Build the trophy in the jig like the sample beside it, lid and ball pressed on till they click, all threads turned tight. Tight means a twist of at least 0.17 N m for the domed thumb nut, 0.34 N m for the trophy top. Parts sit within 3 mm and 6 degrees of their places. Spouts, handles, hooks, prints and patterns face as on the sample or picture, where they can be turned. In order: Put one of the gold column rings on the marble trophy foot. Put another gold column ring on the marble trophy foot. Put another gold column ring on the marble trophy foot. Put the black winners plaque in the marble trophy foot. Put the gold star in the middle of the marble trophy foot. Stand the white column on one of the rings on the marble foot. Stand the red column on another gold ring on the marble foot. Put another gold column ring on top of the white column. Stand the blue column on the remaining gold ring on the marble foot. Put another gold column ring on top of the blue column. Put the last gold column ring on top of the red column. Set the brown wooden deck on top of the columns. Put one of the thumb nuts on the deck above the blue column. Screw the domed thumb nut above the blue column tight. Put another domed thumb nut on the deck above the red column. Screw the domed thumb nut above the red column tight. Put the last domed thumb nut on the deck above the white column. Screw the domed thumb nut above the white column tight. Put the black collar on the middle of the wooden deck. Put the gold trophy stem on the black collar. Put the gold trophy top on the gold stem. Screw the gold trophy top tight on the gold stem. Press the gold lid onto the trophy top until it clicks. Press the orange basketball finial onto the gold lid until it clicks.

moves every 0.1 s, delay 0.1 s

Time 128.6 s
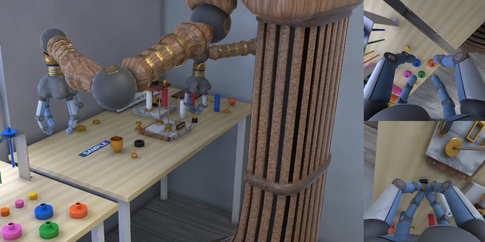C522 R523709791495600505438493578022t500478678i514501674m500520677r488500673e628624807 L407657611500600500563500578069t500545679i544500679m500456679r456500679e466596526

Ri515499508r482500510
Ri503500501r479500511
Rt500502501i495500499m500497500r481500510
Rt500504500i491500498m500495500r485500508
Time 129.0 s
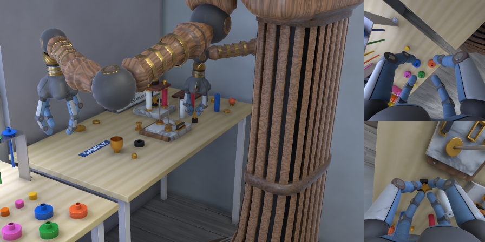C522 R523709791495600505438493578026t500477679i527500680m500523679r488500672e628624807 L407657612500600500563500578069t500545679i544500679m500456679r456500679e466596526

Rt500505500m500495500r487500507
Rt500505500i494500500m500495500
Rt500501500i498500499m500499499
Rt500504497i492500495m500492495r494500505
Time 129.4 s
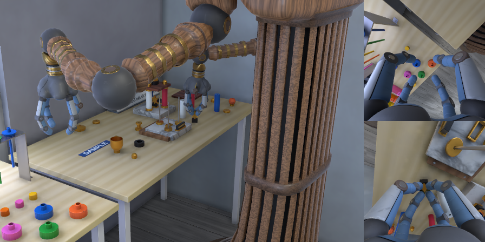C522 R523709791495600505438493578015t500482679i518500680m500517679r488500670e628624807 L407657612500600500563500578069t500545679i544500679m500456679r456500679e466596526

Rt500509494i485500491m500485491r501500502
Rt500512492i482500489m500482489r505500499
R501505500t500511494m500485491
R501499500m500485491
